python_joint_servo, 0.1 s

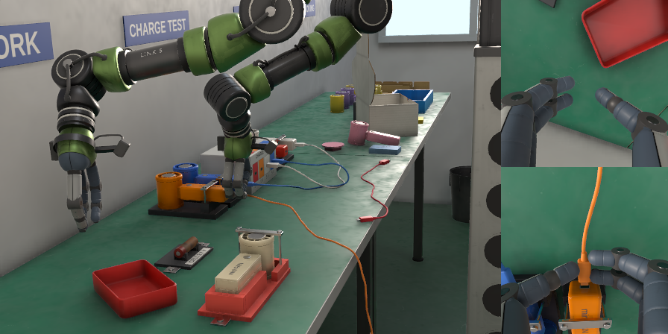R joints -43 15 54 -30 -94 -47, 415 19 843, 2 3 -100, -8 100 3, 9, tips 0 -14 129, 12 13 130, -12 12 130. L joints 14 20 60 -40 -86 -80, 536 410 916, -1 -1 -100, -34 94 0, 24, tips 0 21 146, 12 -20 146, -12 -21 147. Torso joints 835. Base. Camera -116 1325 1263, 35 -90 -24, -94 -35 -5
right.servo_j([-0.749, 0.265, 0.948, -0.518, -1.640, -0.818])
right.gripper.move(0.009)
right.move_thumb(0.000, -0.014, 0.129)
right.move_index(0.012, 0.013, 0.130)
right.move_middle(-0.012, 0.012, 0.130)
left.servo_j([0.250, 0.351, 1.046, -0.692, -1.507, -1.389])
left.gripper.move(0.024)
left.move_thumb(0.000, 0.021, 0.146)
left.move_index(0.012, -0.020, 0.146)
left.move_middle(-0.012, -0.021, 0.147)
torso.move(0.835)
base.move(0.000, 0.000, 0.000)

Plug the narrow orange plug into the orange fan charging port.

right.servo_j([-0.740, 0.283, 0.922, -0.525, -1.628, -0.824])
right.gripper.move(0.000)
right.move_thumb(0.000, -0.010, 0.127)
right.move_index(0.012, 0.008, 0.127)
right.move_middle(-0.012, 0.008, 0.128)
left.gripper.move(0.025)
left.move_index(0.012, -0.019, 0.147)
left.move_middle(-0.012, -0.020, 0.147)
